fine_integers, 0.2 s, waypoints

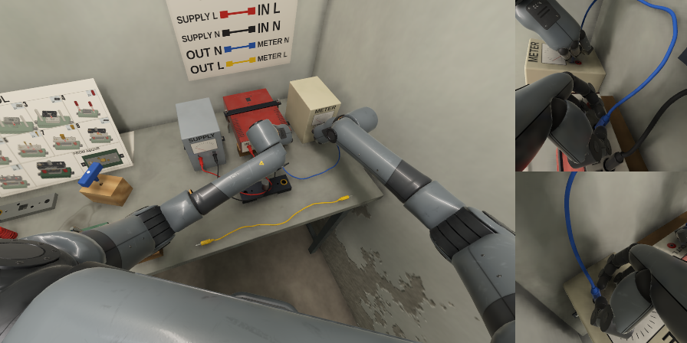R 758 -115 68, 89 -6 -45, -27 74 -62, 2, tips 17 34 108, 25 59 110, 6 45 63, -14 43 56. L 652 67 64, 45 39 -80, -61 79 5, 3, tips 17 -32 108, 25 -58 110, 6 -45 63, -14 -44 56. Base. Head 12 55. Camera 121 15 634, 56 12 -82, 21 -98 0
75828,-11513,6843,-7166,19546,-5216,192,1728,3352,10827,2498,5875,10999,560,4514,6321,-1361,4337,5638,65167,6735,6357,-7918,24061,3216,280,1664,-3224,10797,2489,-5771,10971,560,-4537,6288,-1363,-4354,5615,0,0,0,2073,9557

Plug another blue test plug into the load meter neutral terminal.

75689,-11505,6876,-7164,19553,-5215,930,1723,2808,10825,2548,6423,10950,560,4463,6871,-1361,4187,6088,65060,6811,6446,-7913,24059,3219,1029,1764,-2778,10797,2589,-6521,10922,560,-4437,6688,-1363,-4204,5965,3,0,1,2059,9553
